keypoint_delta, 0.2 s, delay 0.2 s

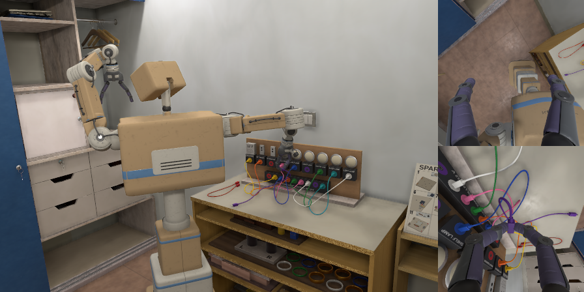R 314 559 1762, -11 96 26, -87 3 -49, 6, tips 0 -12 145, 0 11 146. L -518 153 1709, -4 99 15, 95 -1 30, 126, tips 0 75 146, 0 -74 147. Base. Camera 741, -1 23 97, 100 5 0

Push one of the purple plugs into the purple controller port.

R549490494541497495547496529t500525486i500463476 L500500500500500500500500500 B500500500
